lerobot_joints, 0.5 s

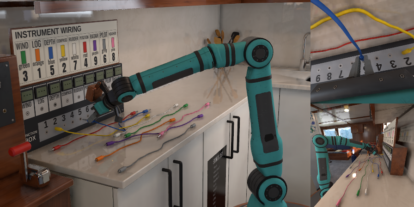R joints -34 1 105 -49 39 68, 763 325 61, 76 -5 -64, 7 100 0, 12. Camera -210 1647 541, 44 -86 -25, -89 -45 -2
{"j1.pos": -34.2, "j2.pos": 1.1, "j3.pos": 105.4, "j4.pos": -49.3, "j5.pos": 39.5, "j6.pos": 68.0, "grip.pos": 11}

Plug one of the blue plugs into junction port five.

{"j1.pos": -33.7, "j2.pos": 1.6, "j3.pos": 105.3, "j4.pos": -51.6, "j5.pos": 38.3, "j6.pos": 69.7, "grip.pos": 0}
